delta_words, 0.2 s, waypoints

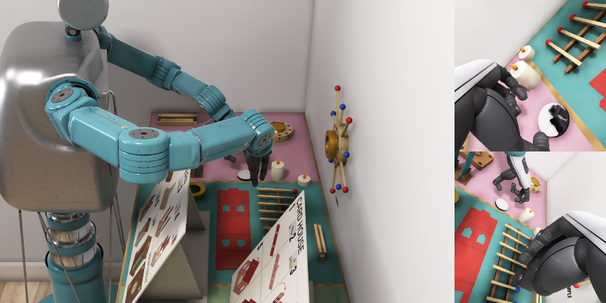R 83 876 1302, -1 100 0, 30 0 95, 12, tips 15 33 125, 21 60 125, 4 60 125. L 65 1021 1596, -1 100 1, -100 -1 4, 34, tips 15 -13 110, 15 -80 110, 6 -44 75. Base. Camera 1067, 1 52 85, 100 -1 0

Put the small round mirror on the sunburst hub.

R right 0 cw 1 open 1t500499500i500499501m500500500 L right 4 down 19 near 6 ccw 1 close 1t500500500i501500500m500500500 B500500500
